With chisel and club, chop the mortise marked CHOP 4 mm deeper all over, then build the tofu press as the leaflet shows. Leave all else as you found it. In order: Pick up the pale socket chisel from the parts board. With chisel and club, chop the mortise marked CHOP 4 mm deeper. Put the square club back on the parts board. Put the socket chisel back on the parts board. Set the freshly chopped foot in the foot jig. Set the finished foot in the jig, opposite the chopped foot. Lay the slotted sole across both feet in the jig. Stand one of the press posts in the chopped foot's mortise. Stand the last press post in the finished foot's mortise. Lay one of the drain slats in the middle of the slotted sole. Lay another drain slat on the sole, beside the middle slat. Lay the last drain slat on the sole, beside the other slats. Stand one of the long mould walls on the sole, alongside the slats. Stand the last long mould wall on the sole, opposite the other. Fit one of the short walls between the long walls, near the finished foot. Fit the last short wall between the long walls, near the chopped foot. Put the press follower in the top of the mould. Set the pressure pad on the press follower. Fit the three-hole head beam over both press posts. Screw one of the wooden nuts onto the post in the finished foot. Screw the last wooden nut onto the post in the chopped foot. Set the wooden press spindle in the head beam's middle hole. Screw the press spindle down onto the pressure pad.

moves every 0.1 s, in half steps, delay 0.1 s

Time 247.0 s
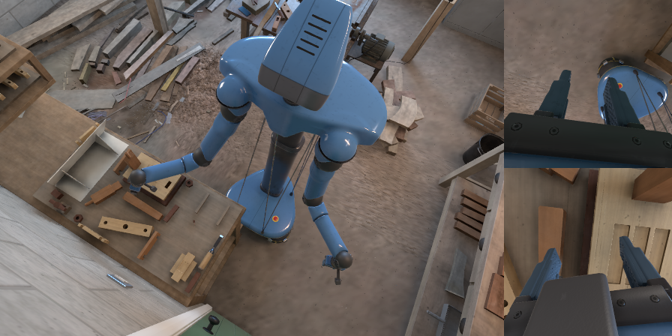C566 R367880379472595516519489598082e454833403 L621897281500600499404500528045e594845357

R527502424496476472500
R533498426496476472500
R534494430496476472500
R538490432496476472500
R540486434496476472500
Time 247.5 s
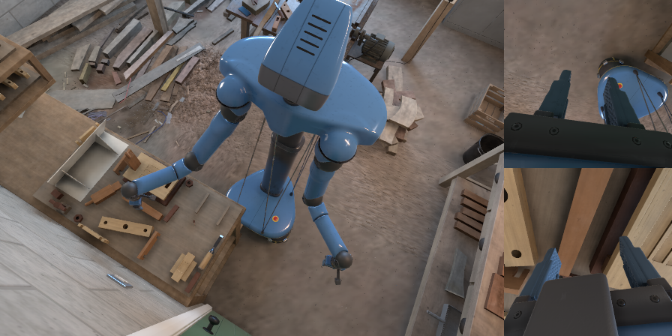C566 R376880359496599510493490599082e446824393 L621897281500600499404500528045e594845357

R542482436496476472500
R544478438496476472500
R548474440496474472500
R546474446496476474500
R530482468498486484500
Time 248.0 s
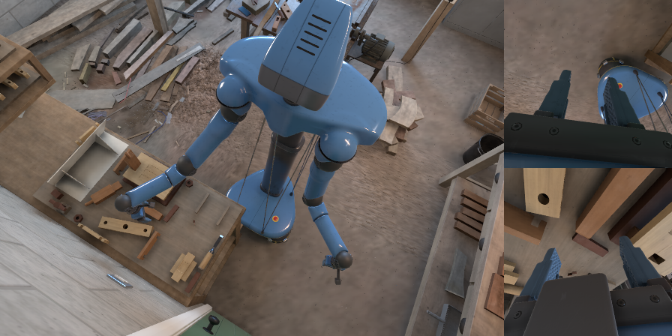C566 R388875342520598509468498595082e441814382 L621897281500600499404500528045e594845357

hold
hold
hold
hold
hold
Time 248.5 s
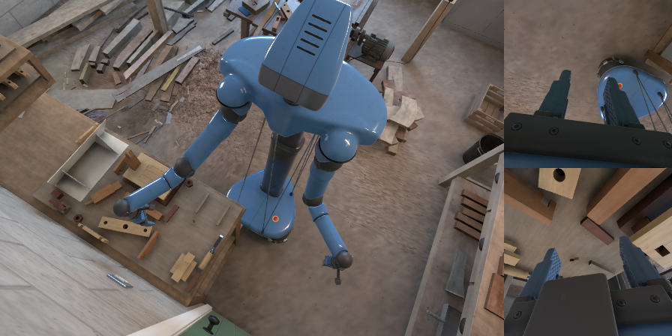C566 R390873339524597509464500593082e441813381 L621897281500600499404500528045e594845357

hold
R500500500
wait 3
B499498501
R500500500 B498493502
B497487504
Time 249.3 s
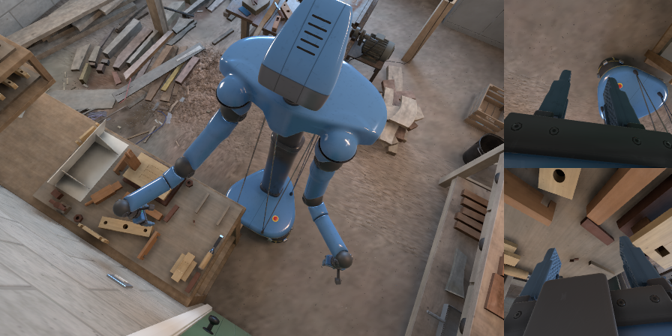C566 R390873339524597509464500593082e440813382 L621898282500600499404500528045e594845357

B496482505
B495478506
B494473507
B492468509
B491464511
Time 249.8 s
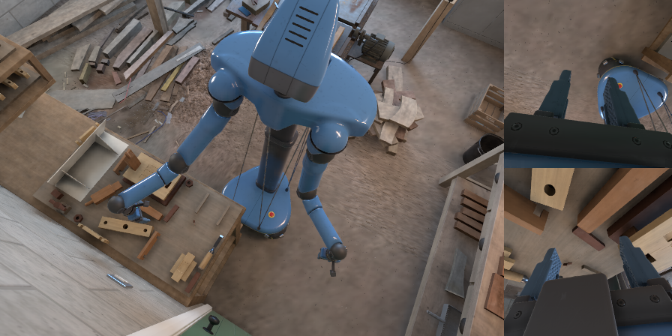C566 R382873345523597510462500592082e431813388 L614897293500600499403500525045e585845368

B491460512
B490457512
B489454513
B489451514
B489449515
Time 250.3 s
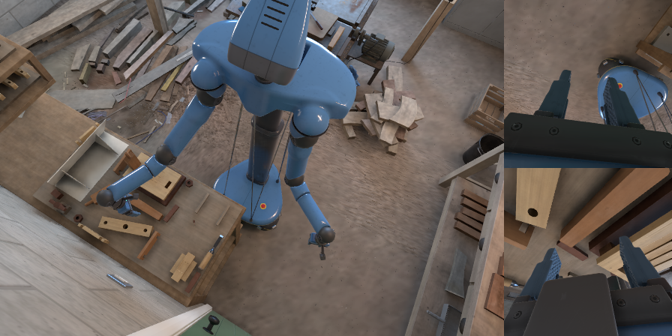C566 R367873353523597511457500590082e414813399 L602897313500600499402500520045e569845387

B488447516
B487446516
B487445516
B487444516
B487444516
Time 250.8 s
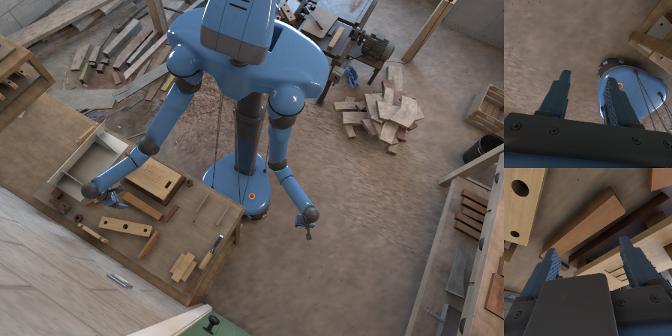C566 R350873362522597512452500588082e397813409 L587897335500600499401500515045e552845404

B487445515
B488447515
B488448515
B489450515
B489453514
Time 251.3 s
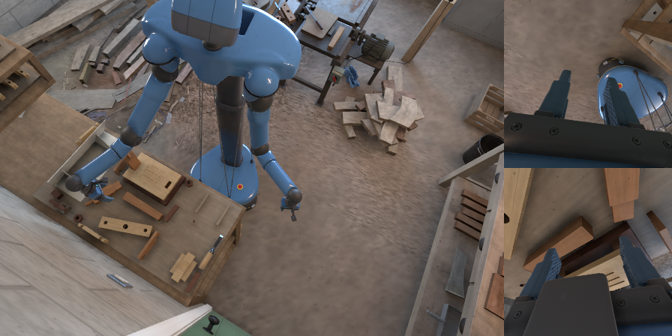C566 R329873371521597514447500585082e370813422 L567897359500600499400500509045e526845428

B490456513
B490459512
B491462511
B492467509
B493471508
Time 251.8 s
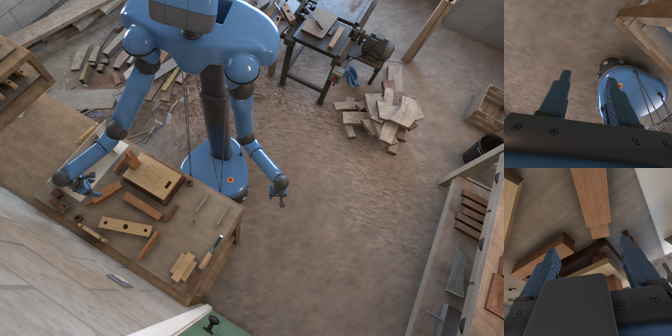C566 R314873376521597515443500582082e353813429 L553897375500600499400500504045e508845442

B494476507
B495481506
B497486504
B498490503
hold
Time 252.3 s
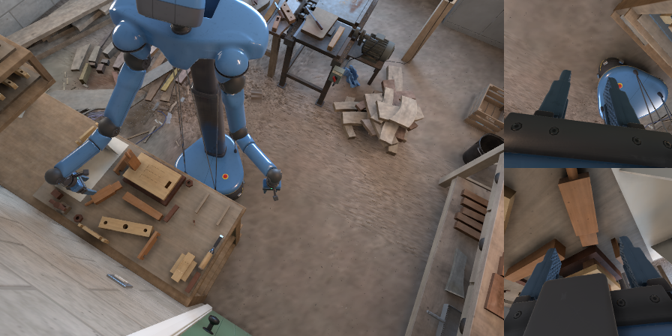C566 R308873379521597515442500581082e347813432 L546897382500600499400500502045e501845447

hold
hold
hold
hold
hold
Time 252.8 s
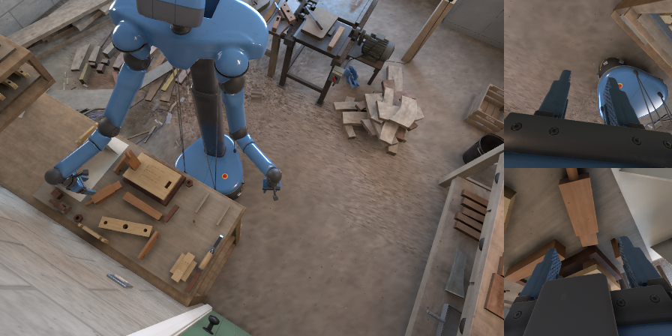C566 R308873378520597515442500581082e346813432 L547897382500600499400500502045e501845448

R494500488500498500500
R490500476500496498500
R494500480
hold
hold
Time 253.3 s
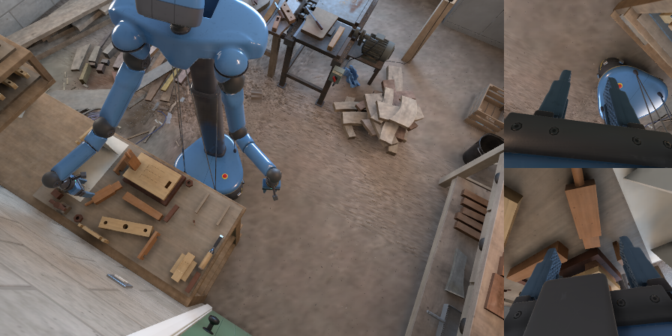C566 R307873375521596516440500580082e343807428 L546897382500600499400500502045e501845448

hold
hold
hold
R500504500 L500504500
R500516500e500516500 L500516500e500516500
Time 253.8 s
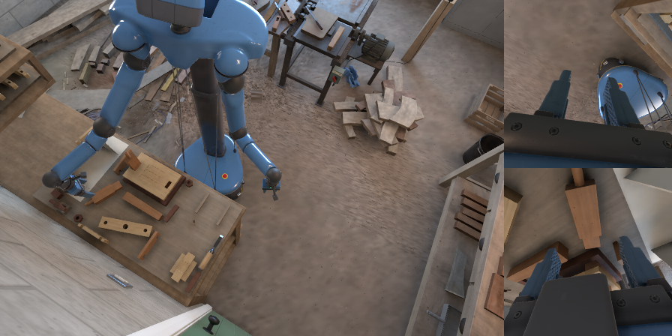C566 R307873375521597515440500580082e344808428 L546897382500600499400500502045e501845448

R500530500e500534500 L500532500e500534500
R500544500e500542500 L500544500e500544500
R500552498e498540498 L500552500e500542500
R500548500e500540498 L500548500e500542500
R500542500e500542500 L500542500e500542500
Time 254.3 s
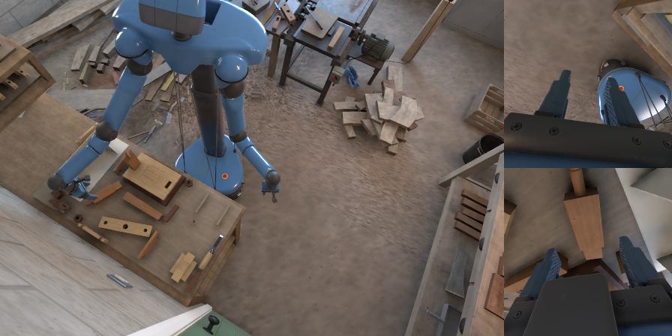C566 R307885375521596516440500580082e343815428 L546909382500600499400500502045e501853448

R500538500e500542500 L500538500e500542500
R500534500e500544500 L500534500e500542500
R500522500e502540502 L500522500e500536500
R500508502
hold
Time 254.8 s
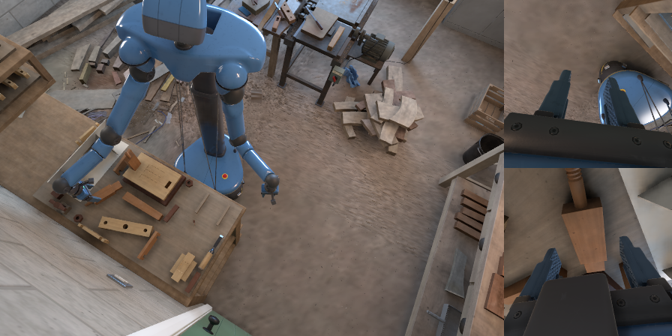C566 R307893375521597515440500580082e343827428 L546917382500600499400500502045e501864448

hold
L500502502
hold
R502510500
R510536506
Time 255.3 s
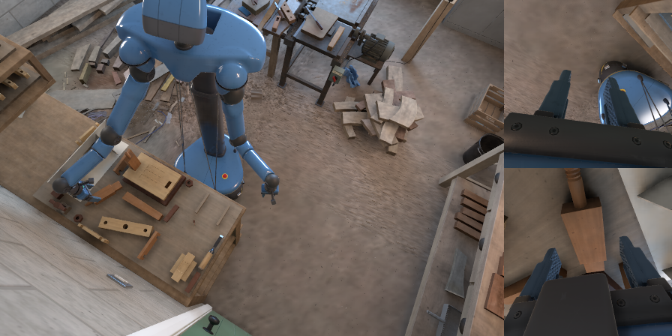C566 R307894375521597515440500580082e344827428 L546917382500600499400500502045e501864448

R514554508
R510552506500500502500
R504540502
R502538502
R500532500
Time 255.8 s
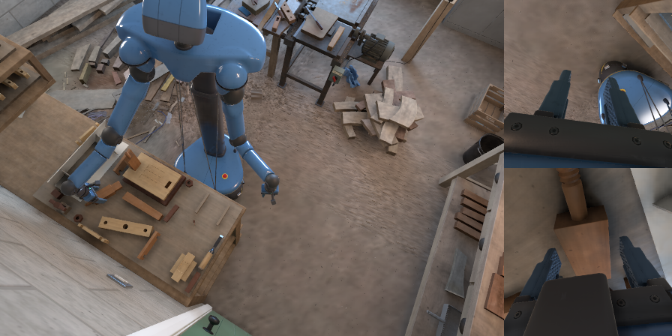C566 R309906376520597516440500580082e344828429 L546917382500600499400500502045e501864448

hold
hold
hold
R500500500
R500500500500500500460
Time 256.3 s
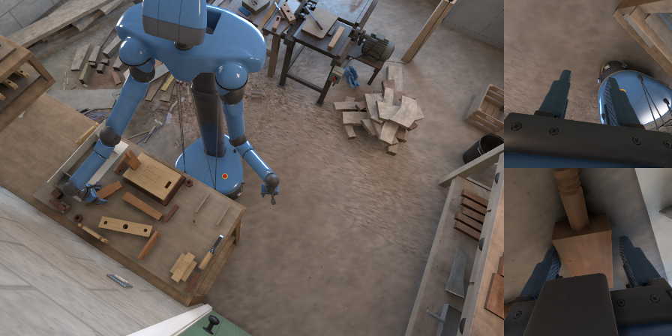C566 R309909376520597515440500580082e343826427 L546917382500600499400500502045e500864448

R500500500500500500460
R500500500500500500460
hold
hold
R500498500500500500460
R500500500500500500490
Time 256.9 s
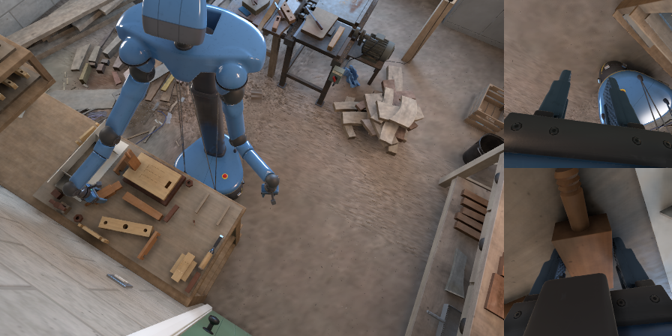C566 R309909376520597516440500580060e343825427 L546917382500600499400500502045e501864448

R500500500500500500490
R500498500500500500490
R500490500
R500480500
R500464500
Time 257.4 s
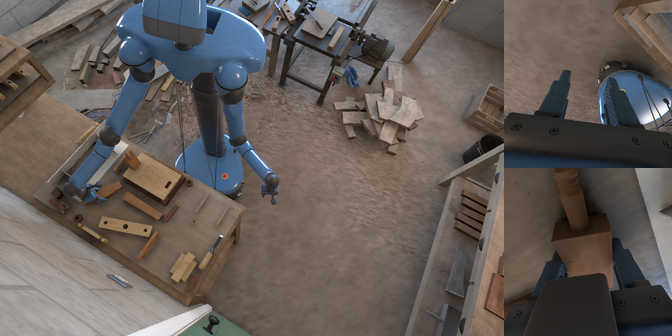C566 R309908376520597515440500580060e344827428 L546917382500600499400500502045e501864448

R500452502
R502462502
hold
hold
hold
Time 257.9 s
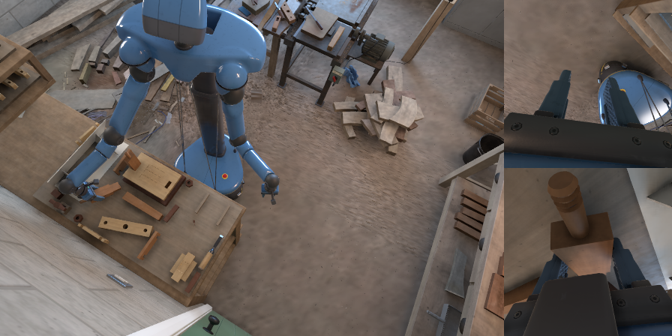C566 R309900376520597515440500580060e345830430 L546917382500600499400500502045e501864448

R488486490498514504500
R476474480496526510500
R470470476494530512500
R472472476494530512500
R472470476492530512500
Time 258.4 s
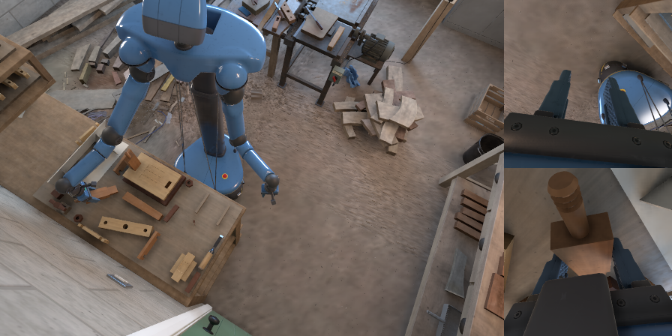C566 R305896373517598510453499588060e344829429 L546917382500600499400500502045e501864448

R472468476492530512500
R472468478492532510500
R472468478492532510500
R474466478492530510500
R474466480490530508500
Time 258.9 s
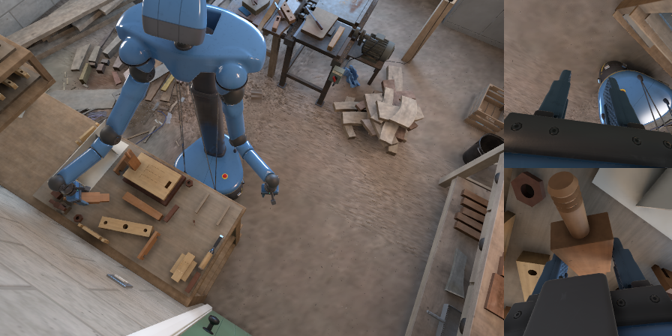C566 R297888366508600499482502598060e343827429 L546917382500600499400500502045e501864448

R474466480490530508500
R474464480490530506500
R474462480488530506500
R474462482488530506500
R474462482488530506500
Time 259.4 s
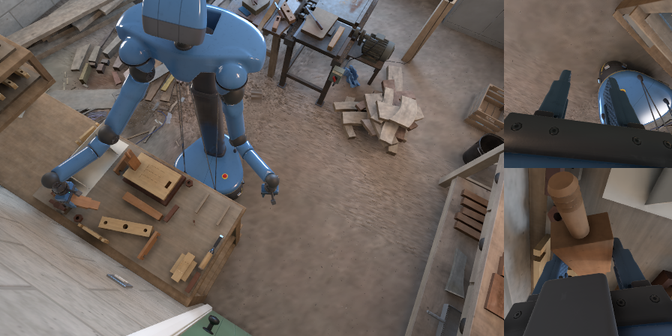C566 R289878360498599487513513598060e341825429 L546917382500600499400500502045e501864448

R476464484490528506500
R486478492494518504500
hold
R500498500
hold
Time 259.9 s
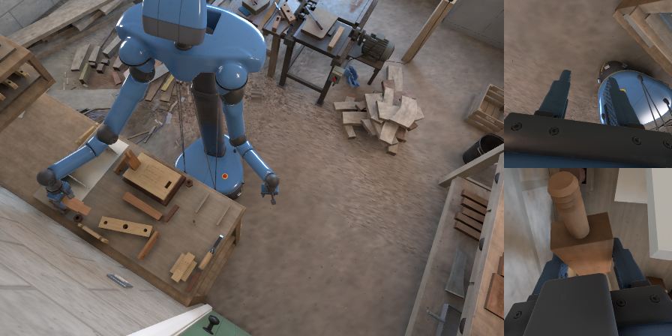C566 R285872357492598482528519594060e341825428 L546917382500600499400500502045e501864448

hold
B499503500
B498508500
B497514500
B496519501
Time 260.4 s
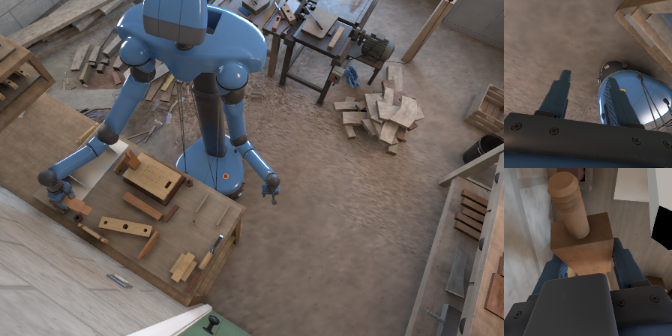C566 R288873357492598482528519594060e344824428 L549917382500600499400500502045e504864448

B494524501
B493529501
B492534501
B491538501
B490542501
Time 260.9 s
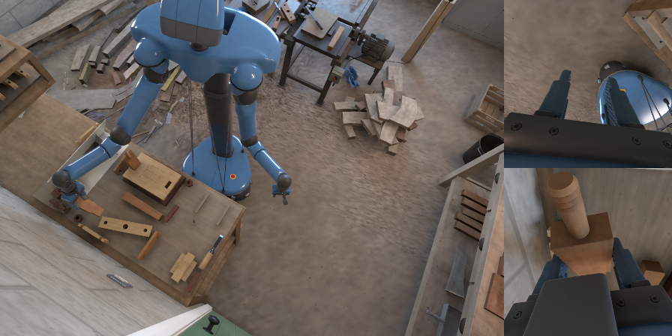C566 R306872356492598482528519594060e361824427 L567917382500600499400500502045e521864448

B490546501
B489549501
B488552501
B487554501
B487555501
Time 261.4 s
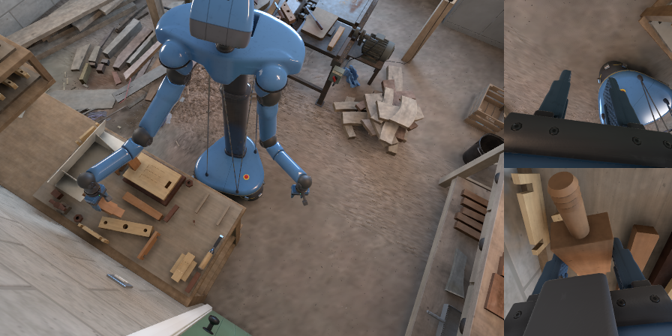C566 R332872354492598482528519594060e383824426 L593917381500600499400500501045e543864447

B486556502
B486558502
B486558501
L502500500 B487557501
B487556502
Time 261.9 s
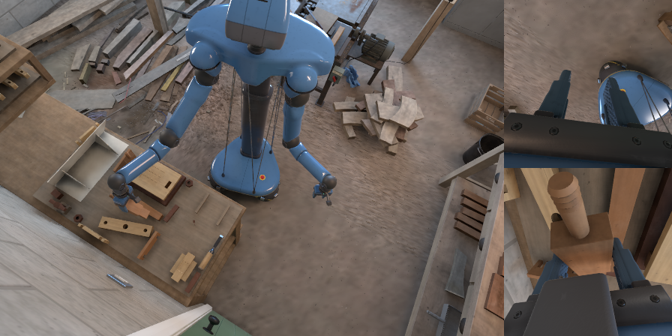C566 R365872353492598482527519594060e416824425 L626917381500600499400500501045e576864447

B487554502
B488552501
B489550501
B489547501
B489543501
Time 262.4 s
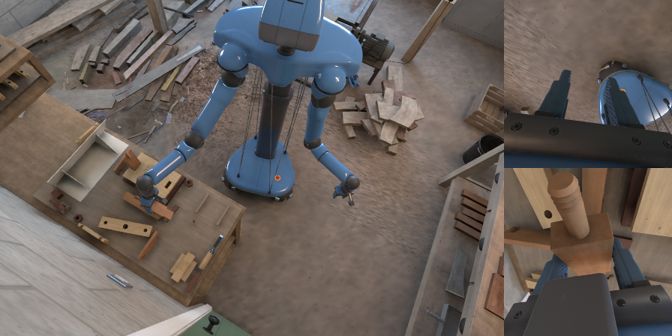C566 R398872351492598482526519595060e452824424 L659917381500600499400500500045e611864446

B490539501
B492535501
B493530501
B494526500
B495521500
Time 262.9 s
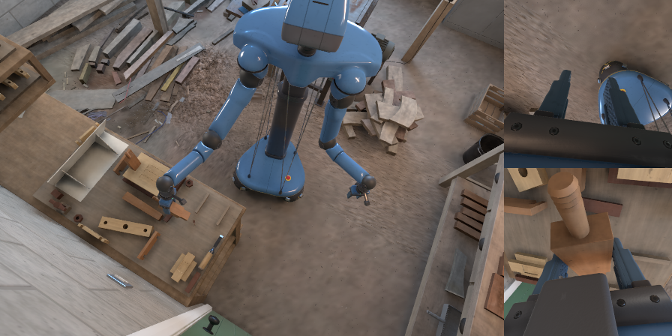C566 R417872351492598482526519595060e471824423 L678917382500600499400500500045e630864446

B497515501
B498509501
hold
hold
hold
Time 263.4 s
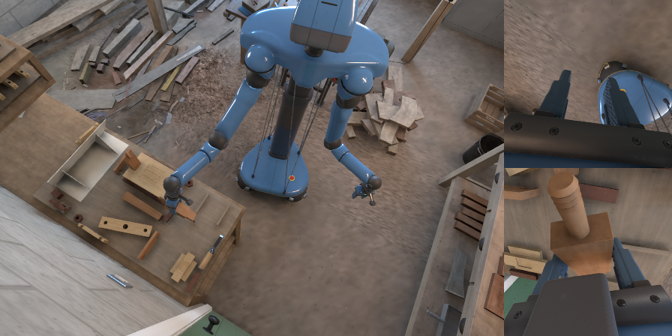C566 R422872350492598482526519595060e476824423 L683917382500600499400500500045e635864446

hold
hold
hold
R488480520508504512500
R474464538518508524500
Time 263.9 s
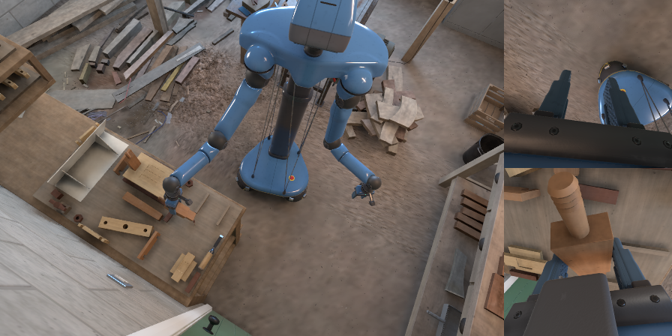C566 R422872351491598483526519595060e476824423 L682917382500600499400500500045e635864446

R472456546520512530500
R476452548520514530500
R480452550520516528500
R484452552518518528500
R486454554518520528500
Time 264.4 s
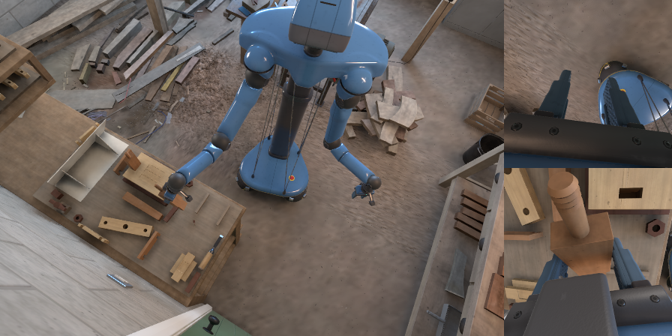C566 R415860364465594503534510593060e480828423 L682917382500600499400500500045e635864446

R486458554518520528500
R486468554518520528500
R484480554518518528500
R482496550520514530500
R478506546522510530500
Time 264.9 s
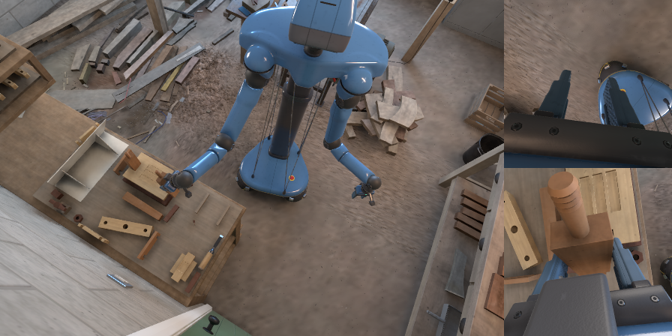C566 R410852379442577527549506587060e485835426 L682917382500600499400500500045e635864446

R476518542524506530500
R476526536524502528500
R482536528520500522500
R488538518514498514500
R494524508
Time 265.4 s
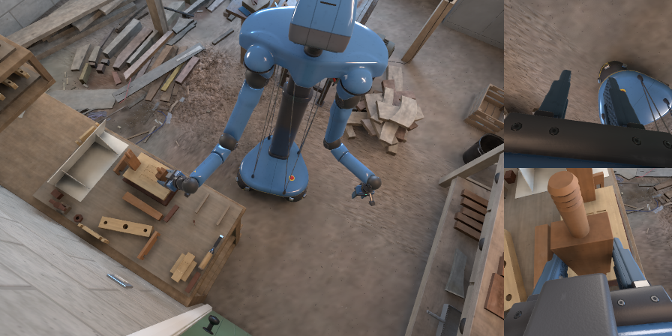C566 R404859388429557541551501586060e488840429 L682917382500600499400500500045e635864446

R498508502502500502500
hold
hold
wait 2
R502498502
hold
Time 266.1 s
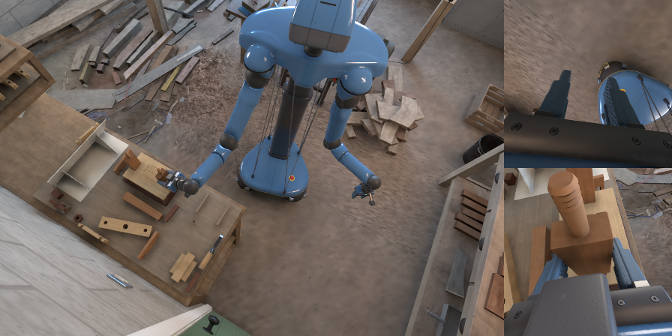C566 R404861388428555542550500586060e489841430 L682917382500600499400500500045e635864446

hold
hold
R498498502500500502500
R498498502502500502500
R498498502502500502500
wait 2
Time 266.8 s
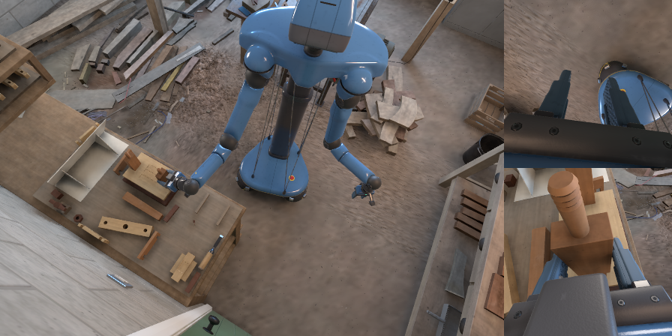C566 R403861389427553543550500586060e489841430 L682917382500600499400500500045e635864446

R500500500
R500502500
R500506500
R500508500
R500508500
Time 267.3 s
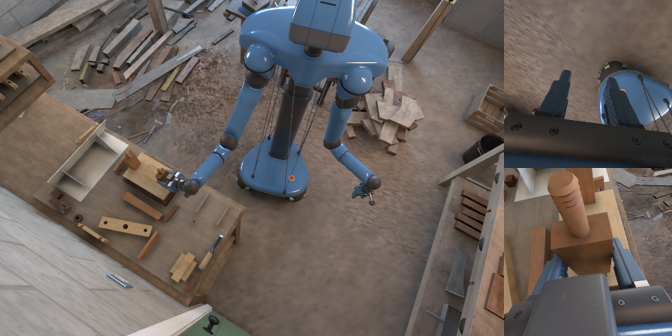C566 R403863388427553543550500586060e489841430 L682917382500600499400500500045e635864446

R502508502
hold
R500502500
hold
hold
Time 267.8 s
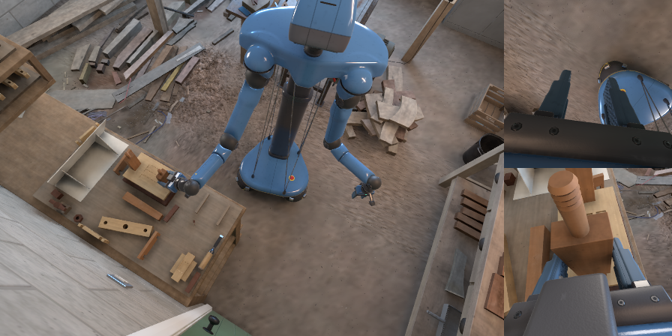C566 R403864389427553543550500586060e489841430 L682917382500600499400500500045e635864446

R500506500
R500516500
R500526502
R500534500
R500538500
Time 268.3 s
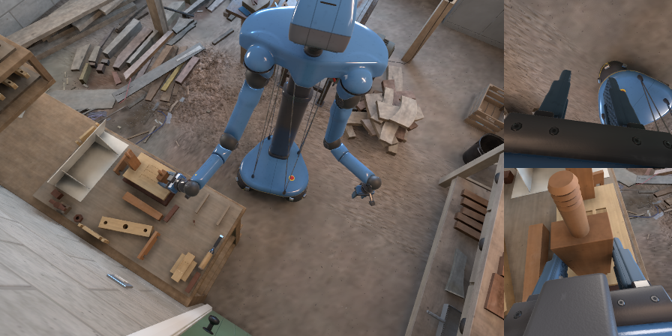C566 R403869389427553543550500586060e489841431 L682917382500600499400500500045e635864446

R502534500
R502520500
hold
hold
hold
